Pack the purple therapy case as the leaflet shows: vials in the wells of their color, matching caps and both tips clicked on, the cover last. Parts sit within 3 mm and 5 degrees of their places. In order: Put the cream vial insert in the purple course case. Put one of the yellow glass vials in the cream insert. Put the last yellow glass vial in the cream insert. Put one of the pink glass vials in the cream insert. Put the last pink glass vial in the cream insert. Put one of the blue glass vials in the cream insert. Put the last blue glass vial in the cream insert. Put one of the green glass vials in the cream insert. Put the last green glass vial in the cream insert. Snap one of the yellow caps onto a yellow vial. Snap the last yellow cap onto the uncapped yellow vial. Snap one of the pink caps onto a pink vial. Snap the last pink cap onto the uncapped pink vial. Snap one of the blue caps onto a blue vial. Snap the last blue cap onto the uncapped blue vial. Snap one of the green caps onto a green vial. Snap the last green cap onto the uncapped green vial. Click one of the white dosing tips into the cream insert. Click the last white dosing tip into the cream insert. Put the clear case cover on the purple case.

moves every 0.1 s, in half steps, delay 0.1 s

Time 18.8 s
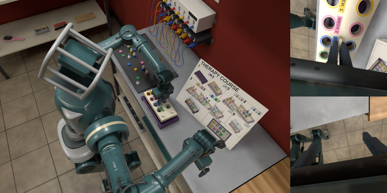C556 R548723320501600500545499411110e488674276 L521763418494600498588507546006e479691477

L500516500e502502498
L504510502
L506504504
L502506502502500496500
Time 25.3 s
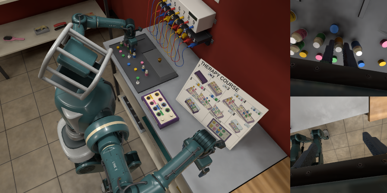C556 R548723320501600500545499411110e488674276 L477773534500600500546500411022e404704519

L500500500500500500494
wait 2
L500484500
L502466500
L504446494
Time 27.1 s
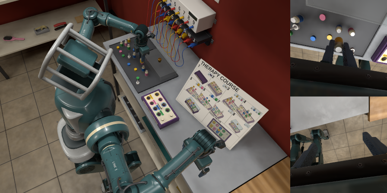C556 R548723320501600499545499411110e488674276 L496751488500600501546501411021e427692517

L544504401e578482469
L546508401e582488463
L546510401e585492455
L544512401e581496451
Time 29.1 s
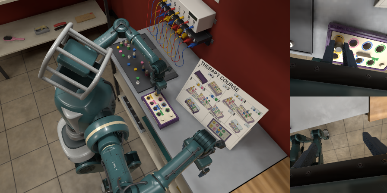C556 R548723320501600500545499411110e488674275 L518767440500600500546500411021e468693493

L500526500
L500522500
L500514500500500498512
hold
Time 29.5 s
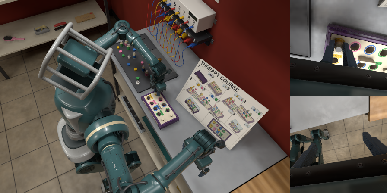C556 R548723320501600500545499411110e488674275 L518772440500600500546500411021e469696493

L500502500500500500500
L500500500
hold
hold
L500484500e498484498
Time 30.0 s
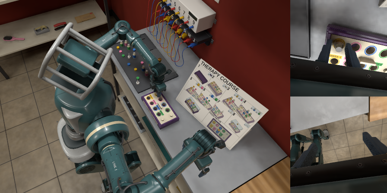C556 R548723320501600500545499411110e488674275 L518772440500600500546500411033e469697493

L500466502
L495450512500498500500
L488444529500496500500
L478452559500494500500
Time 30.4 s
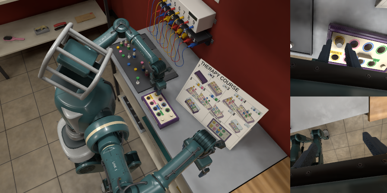C556 R548723320501600500545499411110e488674275 L518766441501600501547500412033e467693494

L467468588500492500500
L460480603500492500500
L458486605500492502500e419496553
L460490603500492502500e421498545
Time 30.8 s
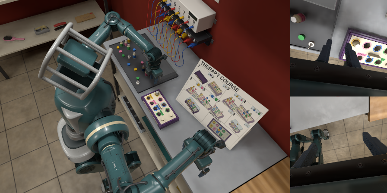C556 R548723320501600500545499411110e488674275 L512758457501600500551500414033e454690505

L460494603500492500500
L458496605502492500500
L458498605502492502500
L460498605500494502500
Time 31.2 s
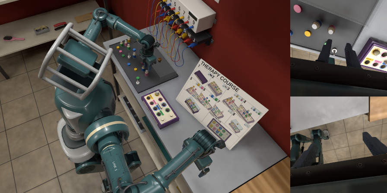C556 R548723320501600500545499411110e488674275 L503756479501600500556500417033e436691514

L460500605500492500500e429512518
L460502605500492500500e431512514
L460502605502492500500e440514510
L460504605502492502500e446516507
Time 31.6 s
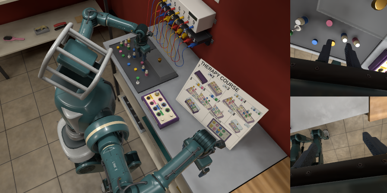C556 R548723320501600500545499411110e488674275 L495756501501600500561499420033e421694518

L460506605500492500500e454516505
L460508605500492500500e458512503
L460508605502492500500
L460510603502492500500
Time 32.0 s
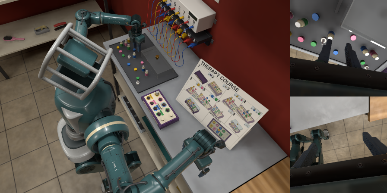C556 R548723320501600500545499411110e488674276 L487757523501600500565499424033e411698519

L460512603500492500500
L460516605500492500500
L460518601502492500500
L465520588502492500500
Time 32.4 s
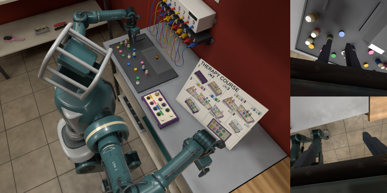C556 R548723320501600500545499411110e488674275 L478760546501600499569499428033e407700519

L472518572502494500500
L481516551502494502500
L488514535
L495508518500498500500
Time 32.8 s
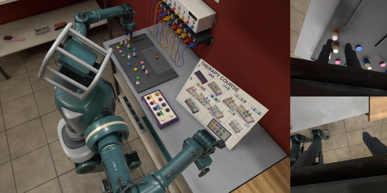C556 R548723320501600500545499411110e488674275 L472764561501600500573499432033e409702520

hold
hold
hold
hold
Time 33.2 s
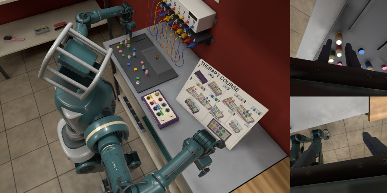C556 R548723320501600500545499411110e488674275 L472765564501600500574499432033e410703520

L500516500
L500530500
L500538500500498500500
L502534500502498500494
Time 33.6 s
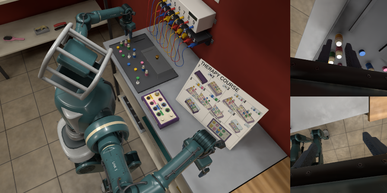C556 R548723320501600500545499411110e488674275 L472768564501600500574499432033e410704520

L502524498
L500512498500500500494
L500504500
L500502502500500500494e502492498
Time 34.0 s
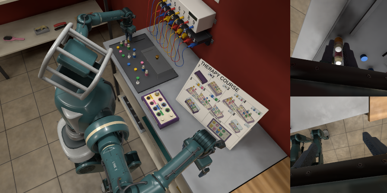C556 R548723320501600500545499411110e488674276 L472773563501600501574500433022e411705520

hold
hold
L500502500500500500504
L500498500
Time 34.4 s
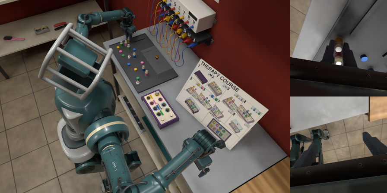C556 R548723320501600500545499411110e488674276 L472773564501600501574500433021e411704520

L500486500
L500468498
L503450490500502500500
L507436478500504500500
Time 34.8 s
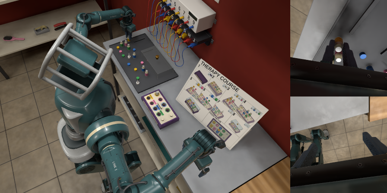C556 R548723320501600500545499411110e488674276 L472769563501600501574500433021e410703520

L513436451498506500500
L520444427498506500500
L524456408500508500500
L526468402500508500500
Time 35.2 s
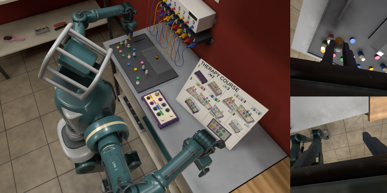C556 R548723320501600500545499411110e488674276 L475756551501600501571500430021e406700519

L526476398498508500500
L528482398498506500500e502484498
L528486398498506500500
L528488396498508500500
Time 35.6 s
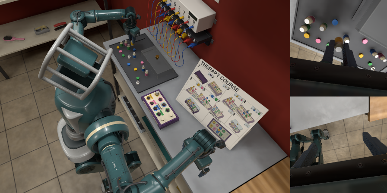C556 R548723320501600499545499411110e488674276 L480751530501600501567500426021e404698519

L528490396498508500500
L528494396500508500500
L528496396500508500500
L528496398498506500500e548476495
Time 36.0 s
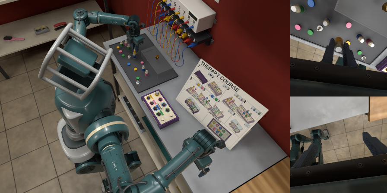C556 R548723320501600499545499411110e488674276 L486750508501600501563500422021e409696519

L528498398498506500500
L528500398500508500500
L530504396500508500500
L528506396498506500500e573478480
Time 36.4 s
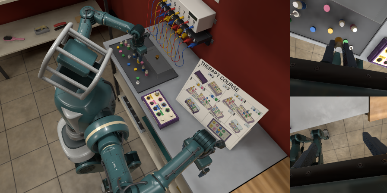C556 R548723320501600499545499411110e488674275 L491750486500600501559501419021e421691517

L528506396498506500500
L528506398500508500500
L528510398500508500500
L528514398498508498500e582488459
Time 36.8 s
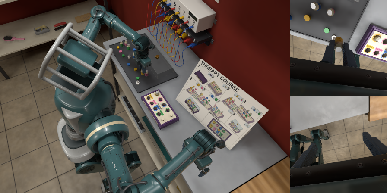C556 R548723320501600499545499411110e488674276 L497751464500600501555501416021e437687512

L528518398498508500500e581490453
L526520400498508500500e581492445
L523522412500506500500e571504450
L520520431500506498500e555506457
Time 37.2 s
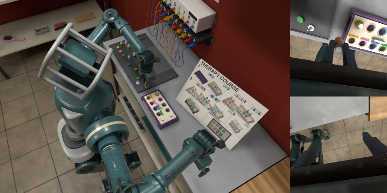C556 R548723320501600499545499411110e488674276 L502755443500600501550501413021e455685502

L515518451498506498500
L510516467498506500500
L505510484
L502502494
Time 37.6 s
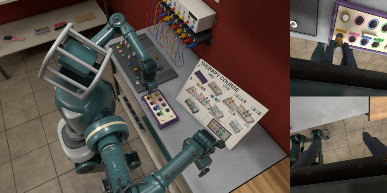C556 R548723320501600500545499411110e488674276 L505759433500600501546501411021e464686495

hold
hold
L500516500
L498530500
L498534500
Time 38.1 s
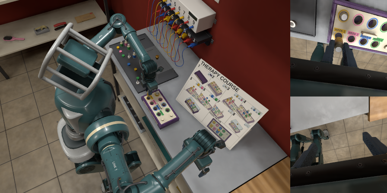C556 R548723320501600500545499411110e488674276 L505760433500600501546500411021e465687494

L500528500
L500524500
L500522500
L500522500500500498500
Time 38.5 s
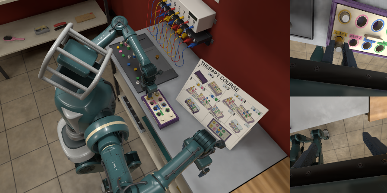C556 R548723320501600500545499411110e488674276 L505767433500600501546501411021e466690494

L500526500
L500522500
L500514500500500500513
L500506500
